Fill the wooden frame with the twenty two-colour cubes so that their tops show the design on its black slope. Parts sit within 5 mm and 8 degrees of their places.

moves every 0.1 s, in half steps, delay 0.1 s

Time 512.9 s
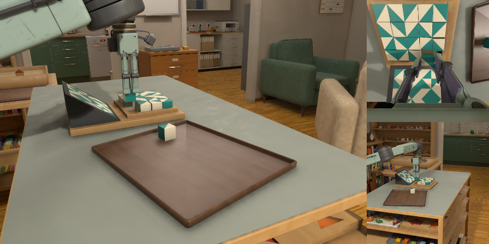C520 R458545454500600500540501408031e470491364

R503528507
R506522513
R504520509
R502520504
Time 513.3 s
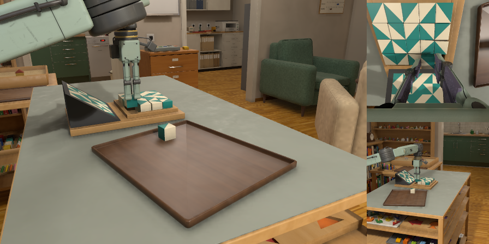C520 R459550456499600500540500408031e470493366

R500514500
R500506500500500500510
R500502500500500500508
hold
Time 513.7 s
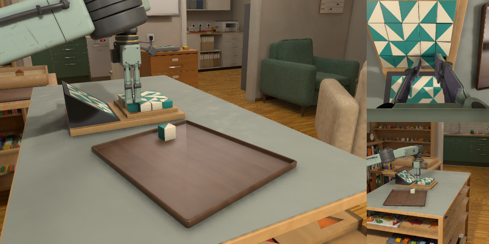C520 R459552456499600500540500408040e470494366

hold
hold
hold
R500484500
R502470499500498500500
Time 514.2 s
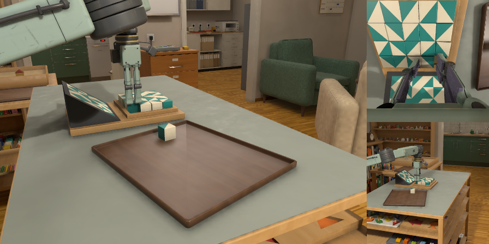C520 R459551456499600500540500408039e470494366

R504468494500488500500
R509478485500476500500
R514488477500468500500
R519492472500464500500
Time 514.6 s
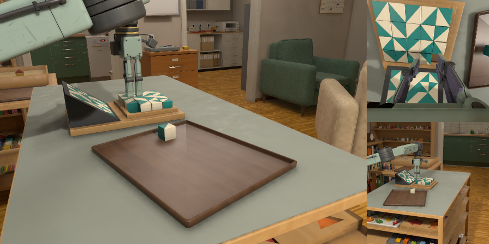C520 R461546453500600500553501415039e470492363

R521496467500462500500
R523498464500462500500e511516465
R523500464500462500500
R524500465500462500500
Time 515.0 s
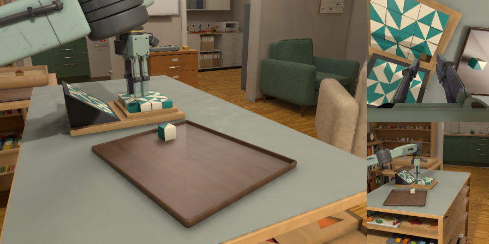C520 R466546445500600501576501435039e472495356

R523502464500462500500
R522500464500462500500
R523500464499462498500
R523500464497462499500
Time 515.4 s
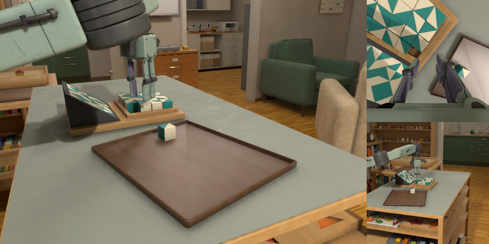C520 R470546439500600501589500455039e473497349

R522500464498462501500
R523500464500462500500
R524500465500464500500
R524500465500462500500
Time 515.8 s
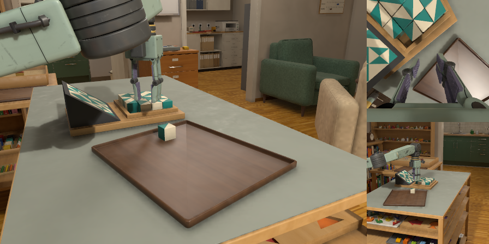C520 R475546431500600500598500480039e474499342

R522504464500462500500
R521508463500462500500
R523512464500462500500
R524514465498462501500
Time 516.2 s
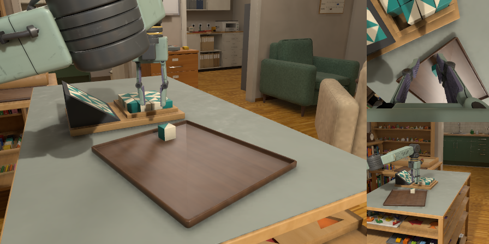C520 R480547424500600501600500507039e474502335

R523518464498462501500e496506467
R522518464500462500500e492490466
R521514467500462500500
R520514470500464500500
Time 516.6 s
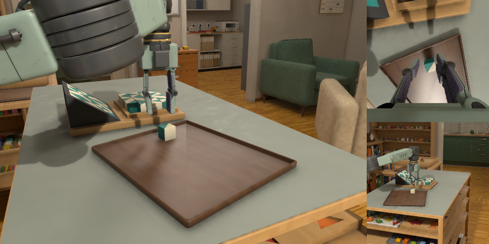C520 R485551416499600500593501537039e473502328

R517514475500466500500
R515510478500470500500
R509506485500478500500
R505504491499486498500
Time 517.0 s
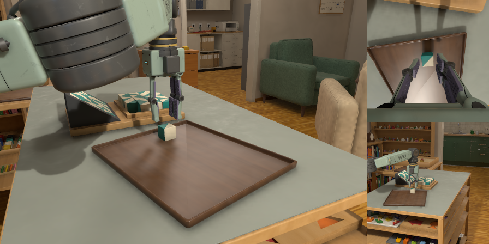C520 R487553412499600500585501553039e473505324

R503502497499492498500
hold
hold
hold
R500514500
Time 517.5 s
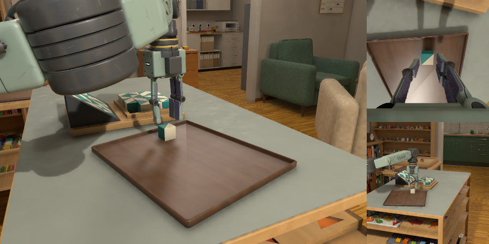C520 R488553412500600500583500556039e473505324

R500526500
R500528500
R500516500
hold
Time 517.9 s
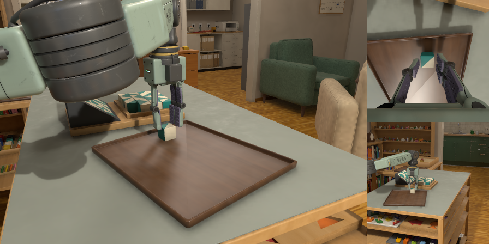C520 R487557412500600500583500556040e473507324

R500502500
R500500500500500500490
hold
hold
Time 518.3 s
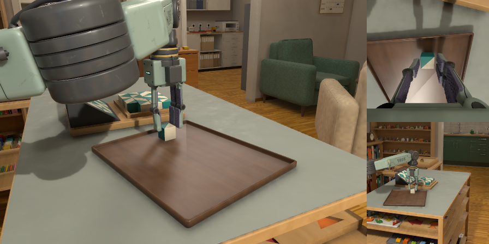C520 R487558412500600500583500556033e473508323

R500500500
R500500500500500500496
hold
hold
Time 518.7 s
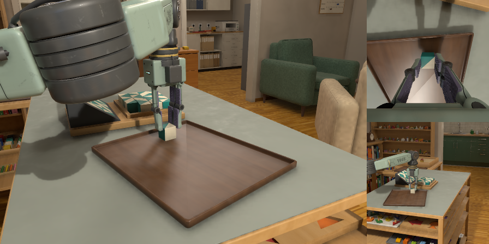C520 R487558412500600500583500556031e473507323

hold
R500484500
R500466500
R500450500
R498446501500502500500
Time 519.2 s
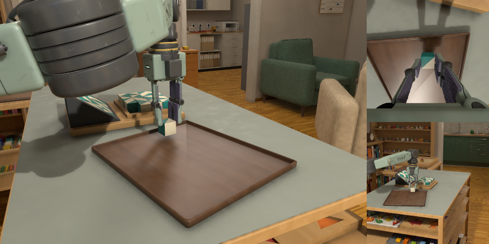C520 R487552412500600500583500556031e472505324

R496450506500512500500
R491456510500522500500
R488466518500532500500
R484478522500536500500
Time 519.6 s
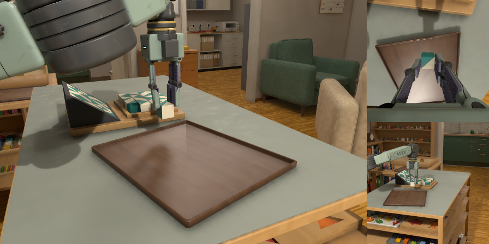C520 R486542415500600500591500541031e472499326

R481488526501538502500
R480496528501538502500
R478500529500538500500
R480502528500536500500
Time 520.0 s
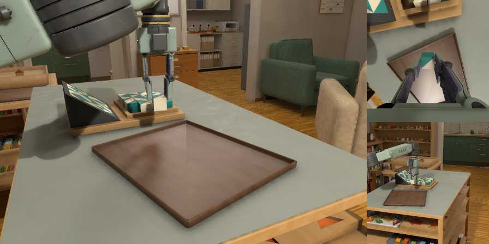C520 R482541420499600500598500518031e472495331

R479500527500536500500
R480500528500538500500
R478500529502538499500
R478500529500538500500
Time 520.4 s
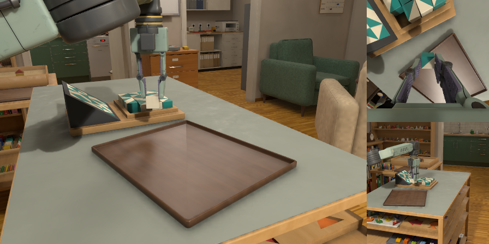C520 R477541426500600500599500488031e472492336

R479500527500538500500
R480500528500538500500
R480500528502538499500
R478498529500538500500
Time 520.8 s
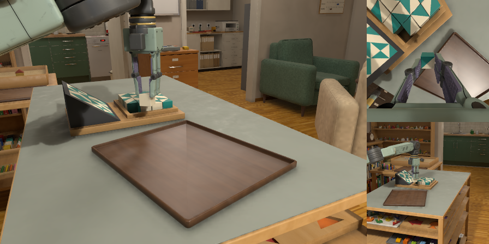C520 R473541432500600500592500462031e471489341

R479500527500538500500
R478500529500538500500
R480500528500536500500
R480500528501536502500e503508527
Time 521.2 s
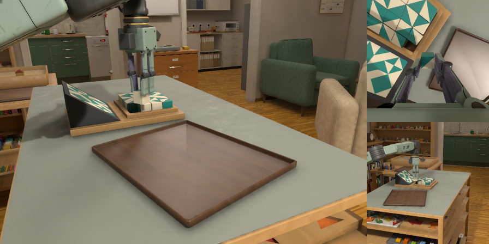C520 R469541437500600500581500441031e470486347

R480500528503538501500e507522527
R480502528502538499500e505516531
R481504526500538500500
R482506523500538500500
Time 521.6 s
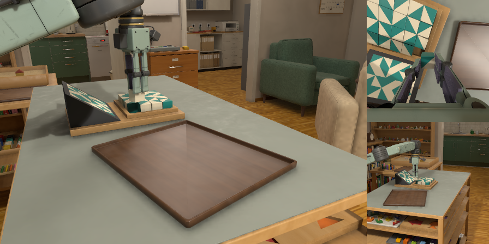C520 R464541443500600501562501421031e471489353

R485506520500534500500
R487504516500530500500
R492502512500522500500
R494504507500514500500
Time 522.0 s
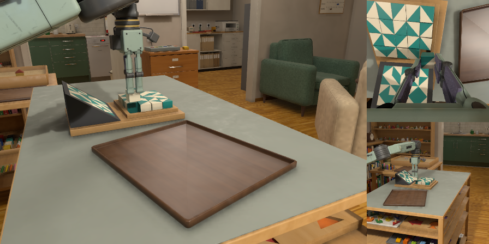C520 R462543447500600500543500410031e470487356

R497508503
R500510500500502500500
R500508500
R500506500
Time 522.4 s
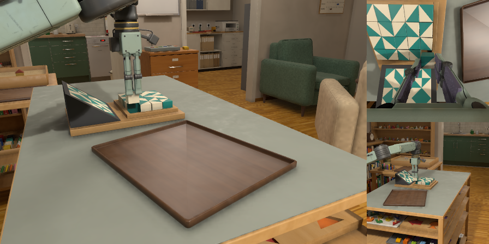C520 R461544447500600500541500409031e470487357

hold
hold
hold
R499510498
R500522500
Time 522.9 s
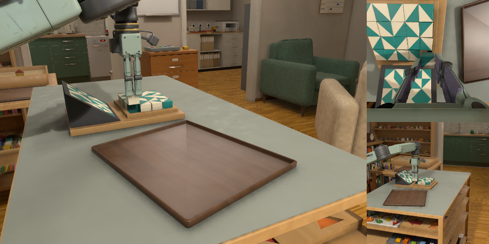C520 R461545447500600500541500409031e470488357

R502528506
R504524514
R505520511
R502518504
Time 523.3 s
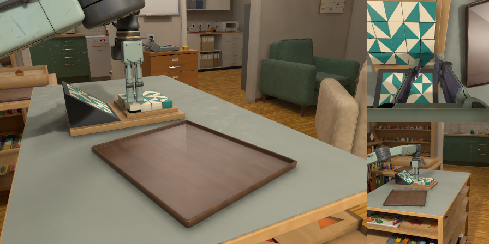C520 R462550449500600500541500409031e470490358

R500514500
R500508500500502500510
R500504500500502500508
R500502500500500500500
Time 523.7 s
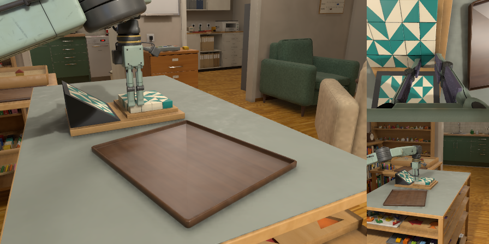C520 R462552449500600500540501408040e471491358

R500500500
hold
hold
R500482500
R500462500500500500540
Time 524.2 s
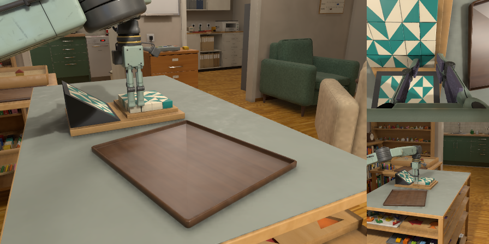C520 R462552449500600500541500409040e471491358

R500436500500500500540
R500422500500500500540
R500414500500500500540e494488507
R500418500500500500540e497498514
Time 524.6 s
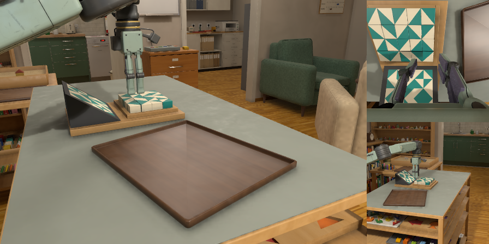C520 R462536449500600501541501409063e469486359

R500428500500500500540
R500438500500500500540
R500450500500500500539
R500464500
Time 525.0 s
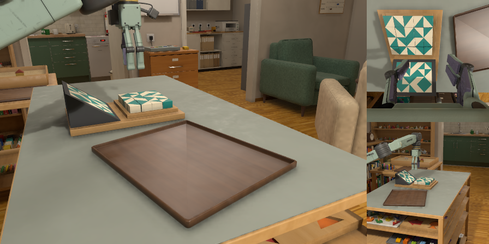C520 R462524449500600501540501409094e467483360

R500478500
R500486500
hold
hold
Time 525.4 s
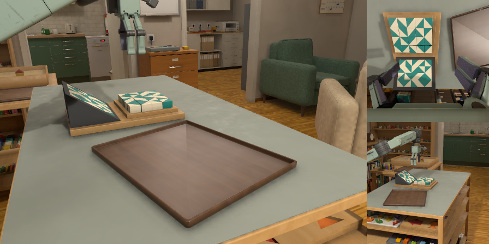C520 R462520449500600501540501409120e466481361

hold
hold
hold
hold
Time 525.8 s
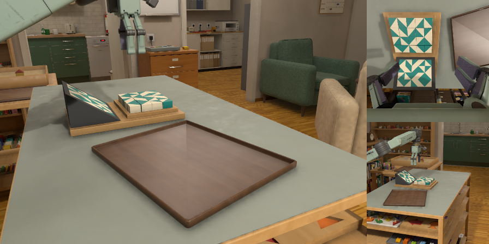C520 R462520449500600501540501409120e466481361

hold
hold
hold
hold
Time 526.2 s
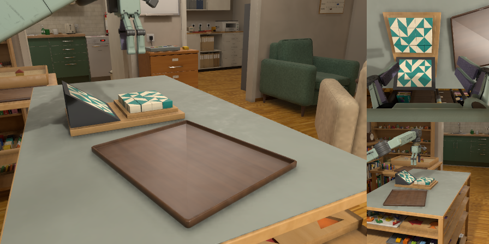C520 R462520449500600501540501409120e466481361

done
